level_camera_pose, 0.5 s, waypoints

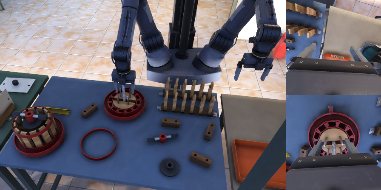R -89 829 872, 1 100 0, 99 -1 -15, 72. L 487 684 805, 0 100 0, 100 0 -1, 110. Base. Camera 931, 0 70 71, 100 0 0
R478707468501600500599499485072 L622671451500600500600500499110 B500500500

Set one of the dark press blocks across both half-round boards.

R478672468501600500599499485072 L622668451500600500600500499110
